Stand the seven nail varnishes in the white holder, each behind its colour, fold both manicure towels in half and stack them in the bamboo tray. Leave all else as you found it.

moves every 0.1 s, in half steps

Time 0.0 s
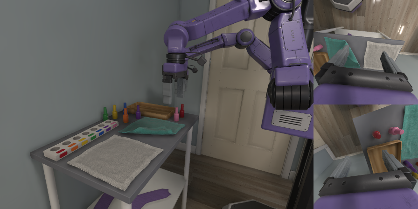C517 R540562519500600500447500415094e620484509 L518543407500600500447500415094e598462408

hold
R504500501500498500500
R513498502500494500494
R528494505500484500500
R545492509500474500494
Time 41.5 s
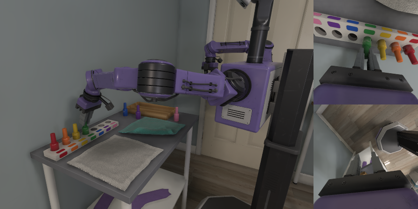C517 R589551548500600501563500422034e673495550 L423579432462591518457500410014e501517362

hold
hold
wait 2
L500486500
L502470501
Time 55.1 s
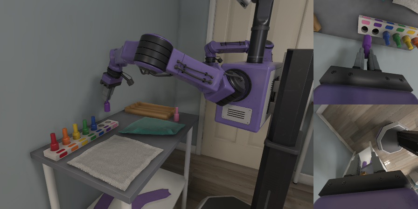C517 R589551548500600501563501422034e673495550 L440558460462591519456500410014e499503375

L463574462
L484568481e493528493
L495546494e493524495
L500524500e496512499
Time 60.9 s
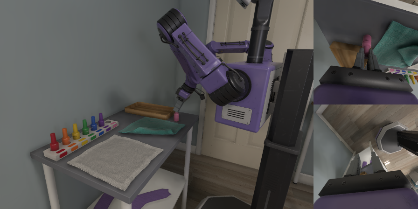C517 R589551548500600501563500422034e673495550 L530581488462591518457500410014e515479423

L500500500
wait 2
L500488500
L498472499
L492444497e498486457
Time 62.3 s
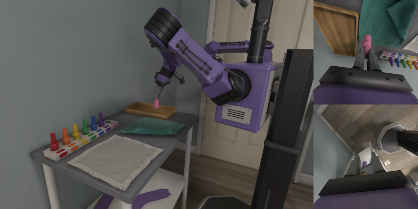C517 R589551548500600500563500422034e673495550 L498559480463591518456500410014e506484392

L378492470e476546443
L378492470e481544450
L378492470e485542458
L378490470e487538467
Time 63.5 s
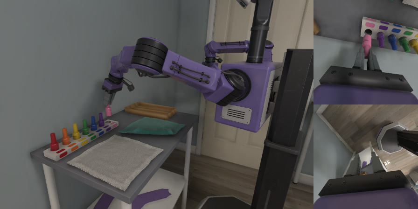C517 R589551548500600501563501422034e673495550 L440566465462591518457500410014e497504381

L491548499
L502524501
hold
L502502501
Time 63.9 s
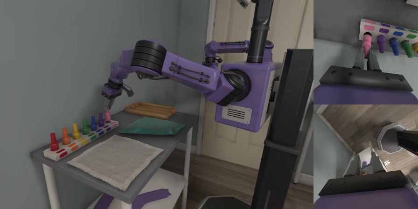C517 R589551548500600501563500422034e673495550 L439573465462591518457500410014e496506381

hold
hold
L501508503
L501516503
L500524500
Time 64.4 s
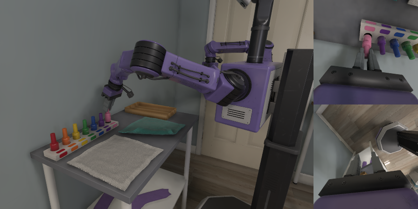C517 R589551548500600501563500422034e673495550 L439575465462591518457500410014e496506382

L500526500
L500526500
L500522500500500500516
L500514500
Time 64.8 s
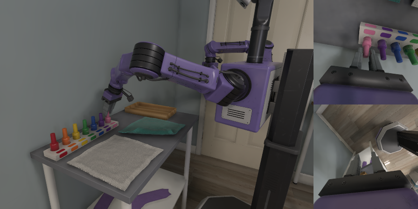C517 R589551548500600501563500422034e673495550 L439579465462591518457500410030e495507383

hold
hold
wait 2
R495502504500498500500 L500488500e500506493
R491504506500496500500e489506509 L500472500e503500492
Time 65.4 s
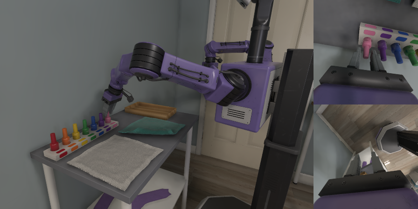C517 R589551548500600501563500422034e672495550 L439579465462591518457500410030e495508383

R484504509500494500500e484508513 L500442500
R482506512500492500500e483510515 L502418501
R474508516500488500500e474508516 L513408506500504500500
R466512521500484500500e466510521 L526418515497510498500
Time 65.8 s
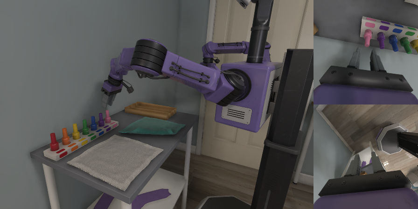C517 R585552550500600500567500426034e669496553 L439566466462591518456500410030e497505381

R460512523500482500500e460504519 L552448533493518495500
R456514526500480500500 L575480549490526493500
R454516529501480503500 L596500561488534492500
R452518530501478503500 L606506565487536494503
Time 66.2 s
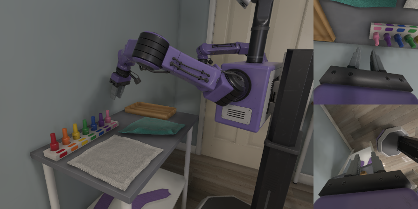C517 R577555555501600500576500435034e661496556 L452560474468593519443497418030e498500385

R450516531501478503500 L610510566486538493500e499480548
R450516531500478500500 L612510567487538491500e499484555
R447516532500478500500 L611510568487538491500e500486560
R448518530500478500500 L609510567487538491500e504484566
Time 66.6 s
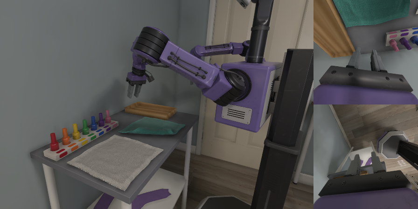C517 R568558560501600500584500446034e651495558 L472561486477596517425493435033e498496395

R450516531502478501500 L612508567487538491500e506484572
R450516531502476501500 L610510566487538491500e510486574
R450516531501476503500 L610508566487538491500e512492578
R450516531499478502500 L610510566487538491500e514496582
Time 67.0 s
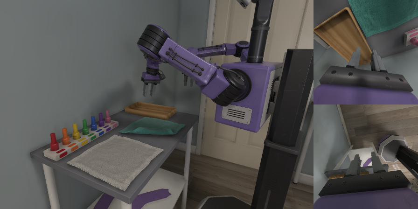C517 R558561566500600500592500460034e641497559 L493563498485598513411493456033e499493409

R452516530500480500500 L610508566488538489500e519500586
R454514529502480501503 L610508566488538492503e524502589
R458514527502480501500 L610508566488538492500e528508590
R460512523501482503500 L608508565488538492500e533512590
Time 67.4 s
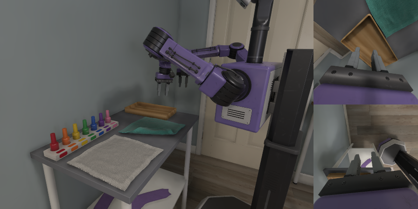C517 R549564572500600500596500472034e632499560 L513565511493600507402495479036e504494425

R468512519500486500500 L602508560488536492500e536516585
R475508515500490500500 L591508555490532493500
R482504512502492501500 L569506540492524494500
R487504508502494501500 L545504526496516495500
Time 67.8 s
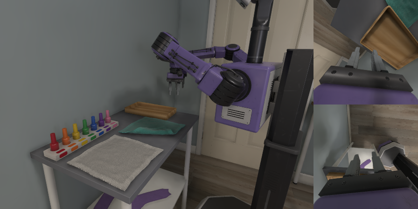C517 R544566575500600500598499480037e626501559 L530566521499600501400499500036e511496441

R492502504 L523500513499508497500
R494500501500498500500 L508500503
hold
L498500499500500500500
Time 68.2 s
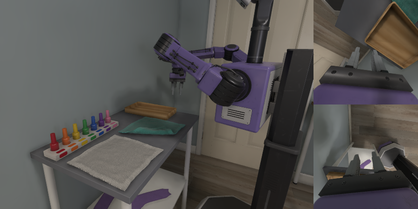C517 R543566575500600500598500482037e625502559 L533566523500600500400500504036e512497443

hold
L500500500
hold
B500500504
B500500511
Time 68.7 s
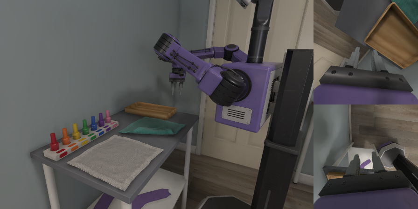C517 R543566575500600500598500482037e625502559 L533566522500600500400500504036e512497442

B500500521
B500500529
R498500496 L497500498 B500500537
B500500544
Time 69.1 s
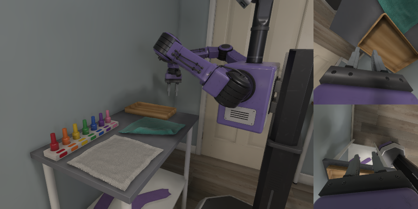C517 R530566568500600500600500491037e615502560 L525566514500600500400500494036e512497434

B500500551
B500500557
R498500499 L499498497 B500500563
B500500568
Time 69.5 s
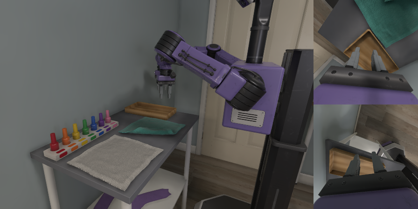C517 R508566551500600500600500509037e594502558 L513566497500600500403500477036e514497417

B500500573
R499498497 B500500577
B500500580
L499500497 B500500582
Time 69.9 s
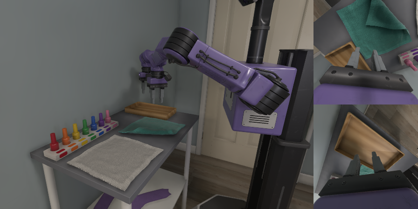C517 R487566527500600500596500529037e567502550 L503566475500600500409500458036e521497395

B500500584
B500500585
B500500585
B500500583
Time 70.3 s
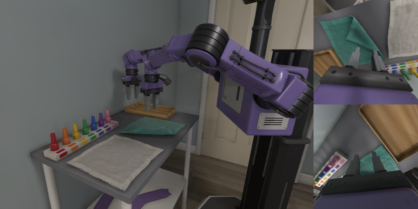C517 R467566487500600500584500554037e541502534 L496566442500600500425500434036e534497372

B500500581
B500500579
B500500576
B500500572
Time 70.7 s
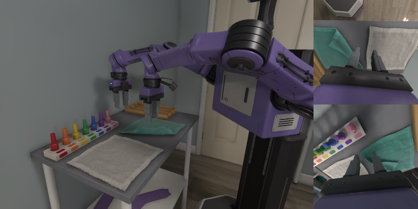C517 R459566452500600500569500572037e520502514 L498566415500600500442500419036e551497355

B500500566
L501500503 B500500561
B500500555
B500500548
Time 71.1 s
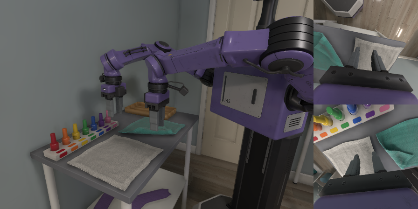C517 R459566427500600500557500582037e507502495 L503566397500600500456500410036e568497345

R499500502 B500500540
B500500533
R499500504 B500500525
L499500502 B500500517
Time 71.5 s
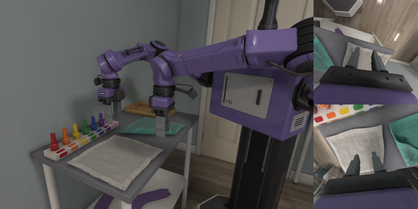C517 R461566411500600500548500588037e501502484 L508566385500600500465500406036e577497340

R499500504 L498500503 B500500508
hold
hold
hold
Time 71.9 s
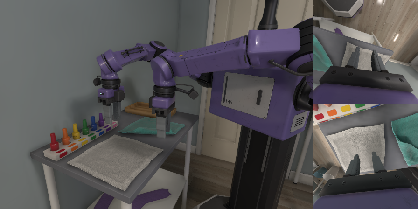C517 R461566410500600500547500588037e501502483 L508566384500600500466500406036e578497340

hold
R498500499 L498500499
R491504499 L491502499500502500500
R478508500 L481508499500504500500
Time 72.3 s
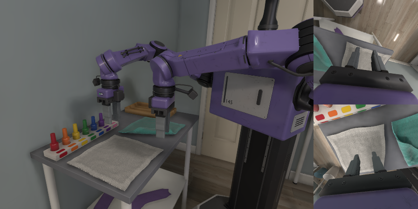C517 R460567410500600500547500588037e501502482 L507567384500600500466500406036e578497341

R456518497 L465514498500508500500
R436528495 L448522494500512500500
R425550492500502500500 L438536491500514500500
R427568494 L435552492500514500500
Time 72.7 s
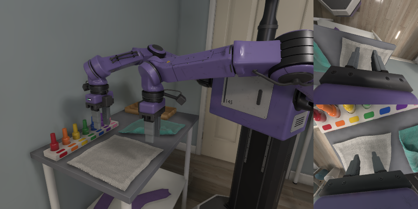C517 R449573409501600500548499588037e499507476 L498572383500600500459500409036e573502345

R445576496 L444566493500514500500e464564528
R465574498 L455574496499512502500e470564523
R486562500 L472578498501508503500
R497552498 L486578500501506503500
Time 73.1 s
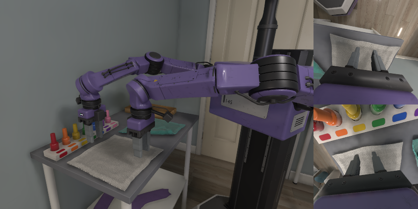C517 R442586408501600500548499588037e497515470 L490585382500600500453500412036e566514350

R500548500 L494568498
R500550500 L498554499
R500542500e498524503 L498536499
R500530500 L500524500
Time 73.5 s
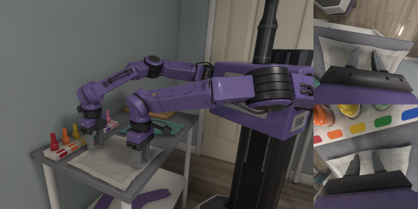C517 R442594408500600500548499588037e496519469 L490594382500600500452500412036e565519350

hold
R500504500499500502497
R500502500500500500496
R500502500
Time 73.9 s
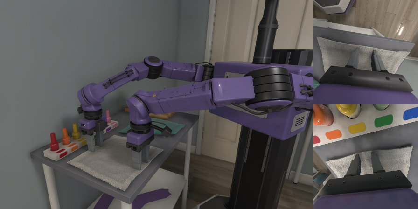C517 R442595408500600500548500588033e496520469 L490595382499600500452500412036e565520351

R500502500500500500503
hold
hold
hold
R500504500500502500496 L502504501500500500496
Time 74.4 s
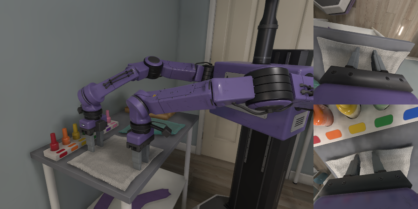C517 R442595408500600500548500588036e496520469 L490595382499600500452500412036e565520350

R500506500500502500490 L502506501498500499490
L500506500499502497490
R500506500501500498490 L500506500501502498490
hold
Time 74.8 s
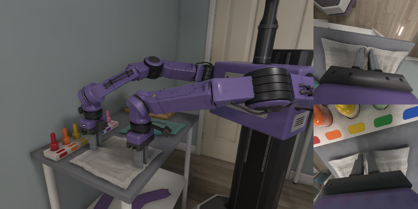C517 R442596408500600500549501587016e496520469 L490595382500600500451500413017e565520351

R500506500501502498493 L500506500500502500493
hold
R500506500500502500495 L500506500498502499495
R500506500500500500495 L500506500500502500495
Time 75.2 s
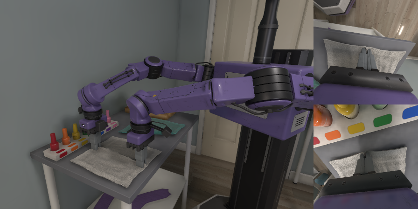C517 R443596408500600500549500587004e496520469 L490595382500600500451500413004e565520351

hold
hold
R500506500501502498500
R500506500501502498490 L500506500499500497490
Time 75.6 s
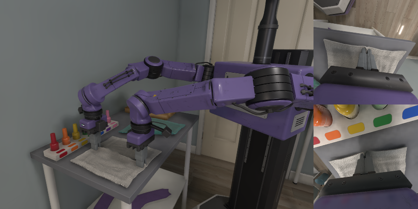C517 R443596408500600500549501587004e496520469 L490595382499600500450500413004e565520351

hold
hold
hold
R498494499500498500500 L501494498500498500500
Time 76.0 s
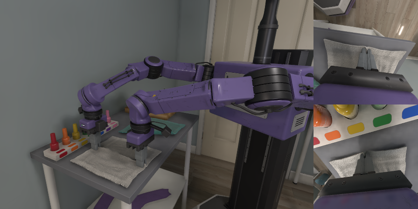C517 R443596408500600500550500587004e496520469 L490595382500600500450500413003e565520351

R498478499500496500500 L501480498500496500500
R498454499500494500500 L501454498500496500500e507478493
R498430499 L503430502500496500500e509470494
R499408497500494500500 L505408503500494500500
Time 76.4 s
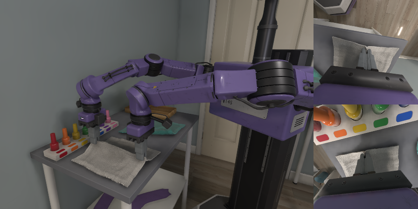C517 R442587408500600500547500588004e497517470 L490586382500600500453500412003e566516350

R498396496500494500500 L505398506500494500500
R496392495502492501500 L504392505501492498500
R497390493503492499500 L503392507501492498500e511454512
R497390493501492498500 L503390507500492500500e509458516
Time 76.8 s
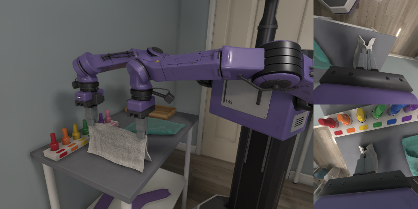C517 R442569407500600500543500590004e499509469 L491569383500600500457500410003e568507351

R498390492500492500500 L505392506500492500500
R500394483501486503500 L512394508500486500500
R503402471503478507500 L519400508502478501500
R507424454505470511500 L526422508503470502500
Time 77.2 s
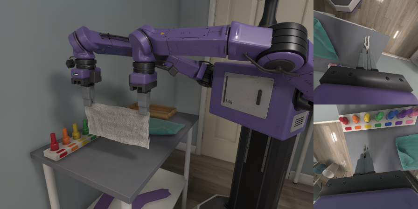C517 R441549404499600500536500593003e502504462 L492549385499600500464500407003e571498354

R511448442505464513500 L530448509505464503500
R514472437505460518500 L530474509507460505500e530466477
R515486435503458517500 L530486509505458506500e530470474
R518492435500458517500 L528492509505460506500e530472477
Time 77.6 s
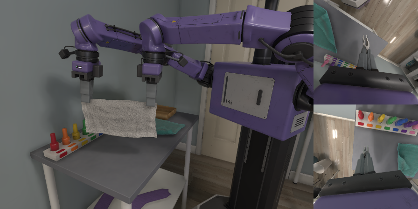C517 R444542392488599502509500600003e506502453 L498542387495600503491502400003e577491351

R521494434500460517500 L525492510504460505500e529470486
R525494435499460519500e505494493 L522494510504460505500e526472491
R528494434498460518500 L521494512503460507500
R530494435496460517500 L518494510503460507500
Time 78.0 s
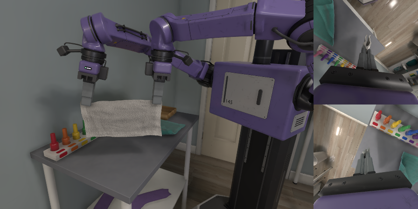C517 R449541379477597497484500599003e508501450 L502541389490599503516505401003e582485349

R531492437496460517500 L516494509503460507500
R530492443494464515500 L513494506503464507500
R526494452497470512500 L511494505501470506500
R517498468496478509500 L507496505501480503500
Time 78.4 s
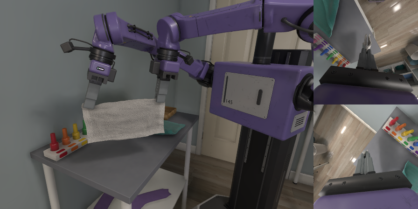C517 R454539369470595489463499593003e509499450 L505540390485599501536507407003e587480350

R512498479497486505500 L504498505499486502500
R504500491498492503500
hold
hold
